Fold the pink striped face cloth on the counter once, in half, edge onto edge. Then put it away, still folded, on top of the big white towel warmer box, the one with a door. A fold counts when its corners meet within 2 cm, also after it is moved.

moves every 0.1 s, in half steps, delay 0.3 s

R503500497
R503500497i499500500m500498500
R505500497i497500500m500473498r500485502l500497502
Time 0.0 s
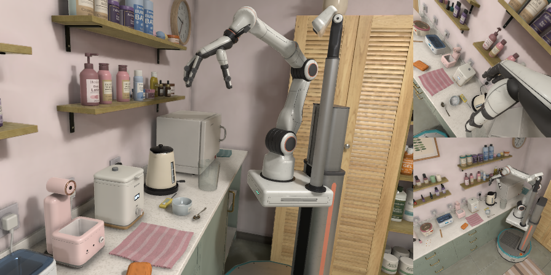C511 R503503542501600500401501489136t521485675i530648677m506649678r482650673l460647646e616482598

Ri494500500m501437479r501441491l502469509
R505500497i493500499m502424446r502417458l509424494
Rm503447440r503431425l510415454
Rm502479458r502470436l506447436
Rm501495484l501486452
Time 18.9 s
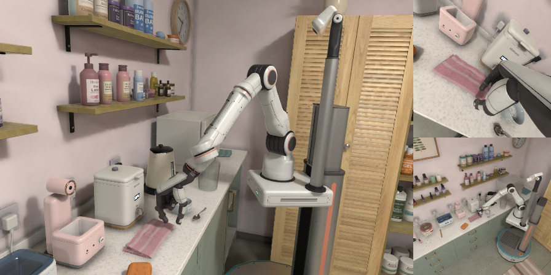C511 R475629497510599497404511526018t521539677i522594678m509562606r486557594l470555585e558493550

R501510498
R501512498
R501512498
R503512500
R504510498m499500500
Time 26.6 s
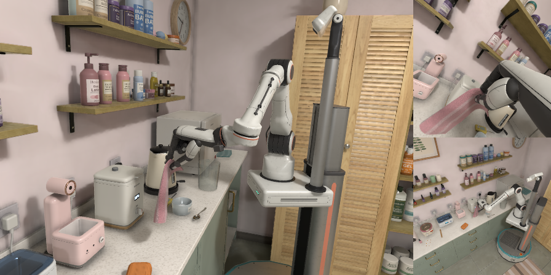C511 R473570491450583523424444535000t522553677i524574679m509564589r485561580l469559573e576487551

hold
hold
hold
hold
hold
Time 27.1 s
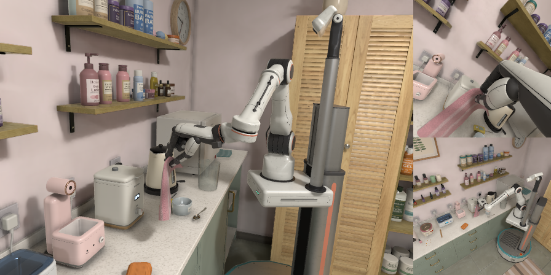C511 R473569492450583524425444535000t522553677i524574679m509564589r485561580l469559573e576487551

hold
hold
hold
hold
hold
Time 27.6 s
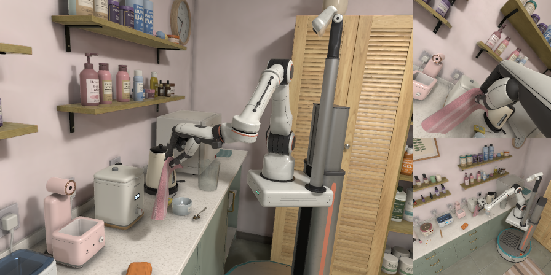C511 R473569492449583524425444535000t522553677i524574679m509564589r485561580l469559573e576487551

hold
hold
hold
hold
hold
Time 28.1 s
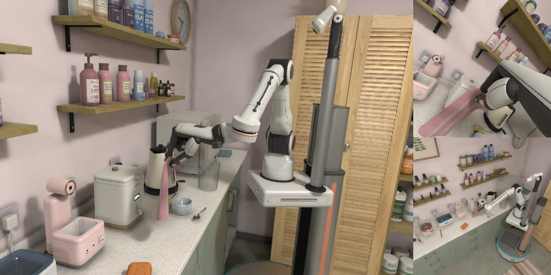C511 R473569492449583524425444535000t522553677i524574679m509564589r485561580l469559573e576487551

hold
hold
hold
hold
hold
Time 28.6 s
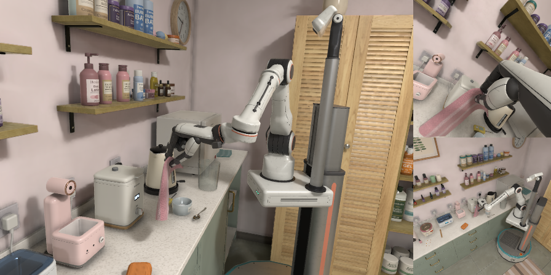C511 R473569492449583524425444535000t522553677i524574679m509564589r485561580l469559573e576487551

hold
hold
hold
hold
hold
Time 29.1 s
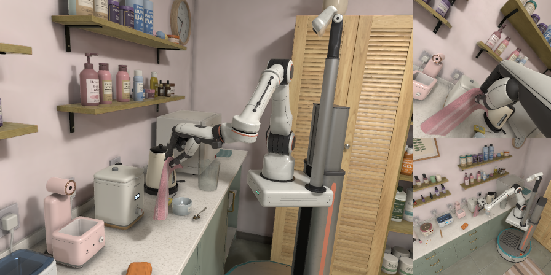C511 R473569492449583524425444535000t522553677i524574679m509564589r485561580l469559573e576487551

hold
hold
hold
hold
hold
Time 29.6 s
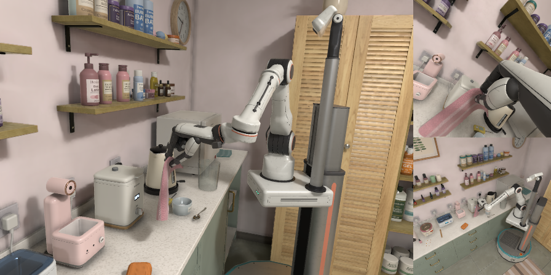C511 R473569492449583524425444535000t522553677i524574679m509564589r485561580l469559573e576487551

hold
hold
hold
hold
hold
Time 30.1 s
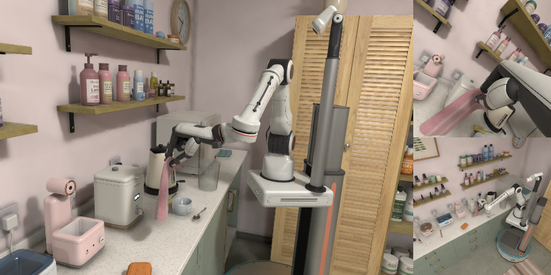C511 R473569492449583524425444535000t522553677i524574679m509564589r485561580l469559573e576487551

hold
hold
hold
hold
hold
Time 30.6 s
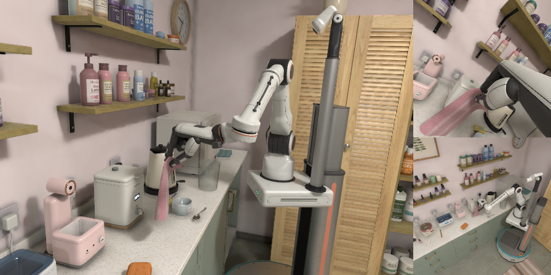C511 R473569492449583524425444535000t522553677i524574679m509564589r485561580l469559573e576487551

hold
hold
hold
hold
hold
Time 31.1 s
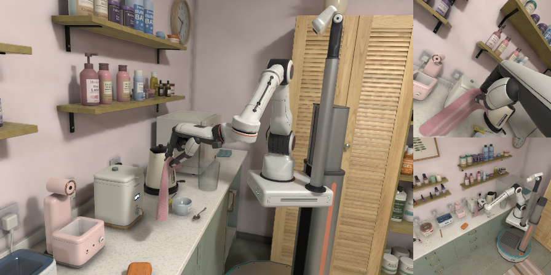C511 R473569492449583524425444535000t522553677i524574679m509564589r485561580l469559573e576487551

hold
hold
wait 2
R504492508500502500500
R503482521498506499500
R503470539497510497500
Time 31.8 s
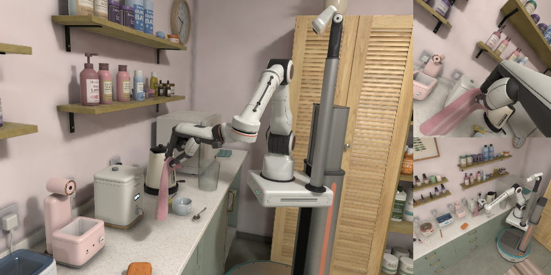C511 R473569492449583524425444535000t522553677i524574679m509564589r485561580l469559573e576487551

R505460554495514496500
R507448569497518495500
R505440580497520495500
R506438586497520495500
R506436589497522495500
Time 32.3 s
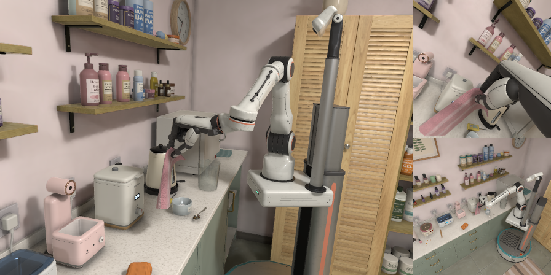C511 R474560505454585526427447544000t522553677i524574679m509564589r485561580l469559573e579483559

R506436586498522493500
R506436586498522493500
R506438586497522495500
R505440590497522495500
R504448595497522495500
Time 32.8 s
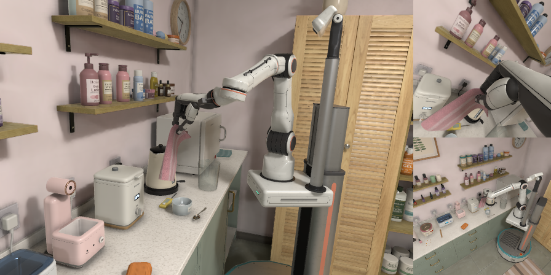C511 R475543529465589530434454560000t522553677i524574679m509564589r485561580l469559573e585479574

R503456599495522496500
R503468605495522496500
R503476605495520496500
R502480606495520496500
R501482608494520498500
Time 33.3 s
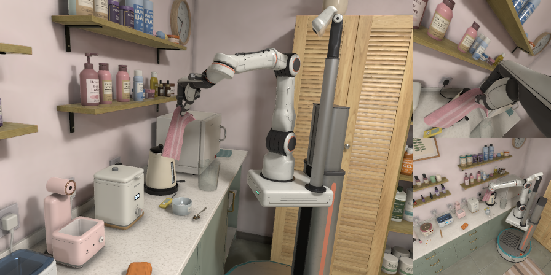C511 R476530556476592530445461574000t522553677i524574679m509564589r485561580l469559573e592478583

R502484606496520499500
R502484609497520497500
R502484609495520496500
R501484608494520498500
R501484608496520499500
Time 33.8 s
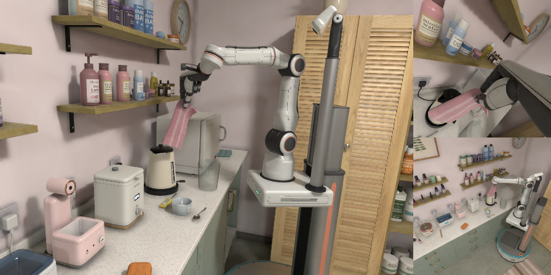C511 R476526586485595527458469586000t522553677i524574679m509564589r485561580l469559573e598478587

R501482611496520499500
R502484609495520496500
R501484611495520496500
R501486611496518499500
R502492609496516499500
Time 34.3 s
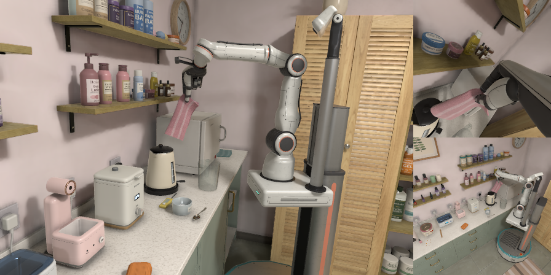C511 R476522616493597521474477594000t522553677i524574679m509564589r485561580l469559573e597478585

R505502609496514499500
R505514609496512499500
R509526607496508499500
R510536606496504499500
R512538604496500499500
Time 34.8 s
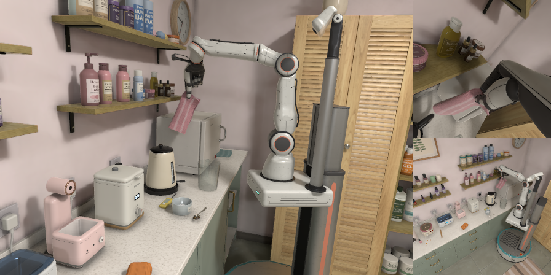C511 R476522646498599514487486598000t522553677i524574679m509564589r485561580l469559573e589478586

R514538604496500499500
R517536604496500502500
R517534604496500502500
R520530603
R520532603500502500500
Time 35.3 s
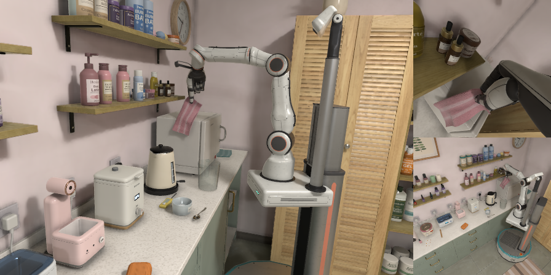C511 R479532674500600507488493599000t522553677i524574679m509564589r485561580l469559573e582479591

R520530603497502500500
R520530606497500500500
R522530605497500500500
R520530601497500500500
R519526586494500500500
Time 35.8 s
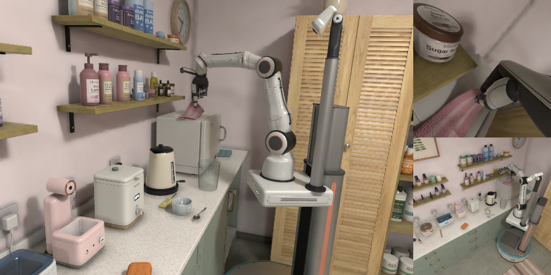C511 R483541703500600502488498599000t522553677i524574679m509564589r485561580l469559573e573482602

R517522572492500501500
R513518553490500499500
R510514535488502498500
R508508522490500499500
R506506515493500499500
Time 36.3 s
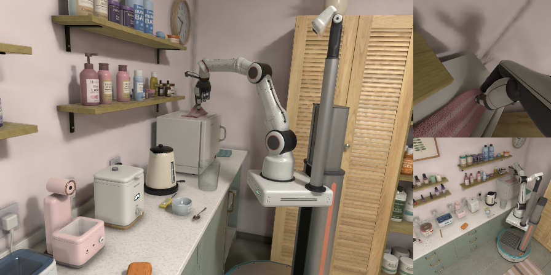C511 R487547724501600493488507599000t522553677i524574679m509564589r485561580l469559573e565489618

R505502507497500500500
hold
hold
hold
Rt503531488i506468486
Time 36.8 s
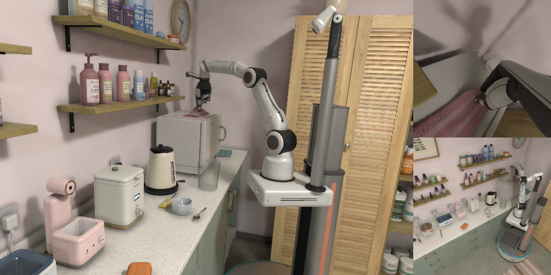C511 R488548728502599487488513598000t522553677i524574679m509564589r485561580l469559573e562493624

Rt502519492i503482492m500499503r500499502l501499502
Rt501496498i500507499m500499508r500499505l501497508
Rt500480499i498524500m500498514r501496510l501498506
Rt500477500i498527499m499499512r500497510l501498509
Rt499481501i498522500r500499507
Rt500493500i499508499m500500503r500500503l501499503
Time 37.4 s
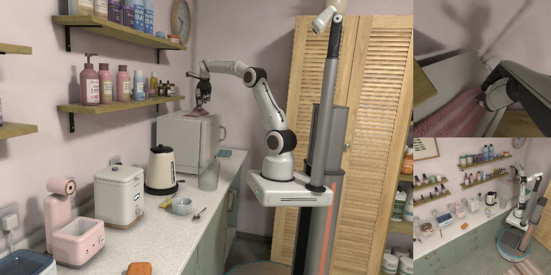C511 R488549728502599487488513598004t522547676i523583678m509562598r486559586l469556579e562493623

Rt500499500i499501500m500500501r500500502l500500501
Rt500501500i500499500l500500501
hold
hold
hold
R504498498
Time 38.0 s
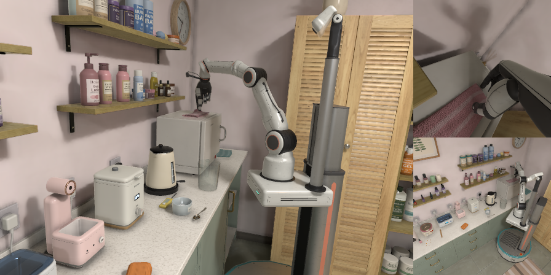C511 R488549728502599487488513598031t521530676i522603678m509562605r486557594l469555585e562493623

R506488505
R509472511
R517452511
R526434509504500501500
R544424498509500502500
R563424485512500502500
R580438473510500501500
R588454467508500499500
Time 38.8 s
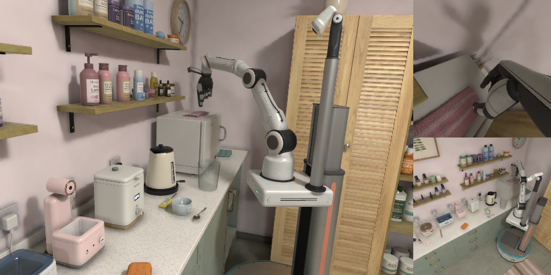C511 R492537731501599489488511599031t521531676i522603678m509562605r486557594l469555585e564493624

R596464463506500500500
R595468462504500501500
R585476467503500500500
R574478471504500498500
R555484478
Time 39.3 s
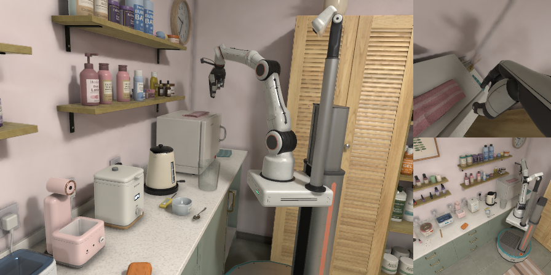C511 R514523724500600497488503599031t521531676i522603678m509562605r486557594l469555585e581481606

R540488484501502498500
R519496493
hold
hold
hold
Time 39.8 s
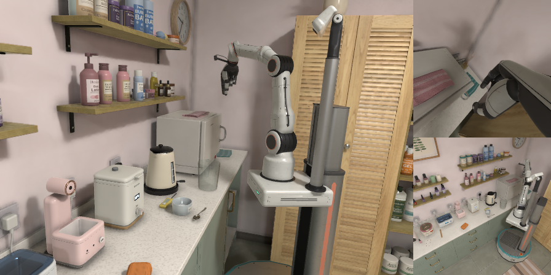C511 R530519719499600501488499599031t521531676i522603678m509562605r486557594l469555585e587479596

hold
hold
hold
hold
hold
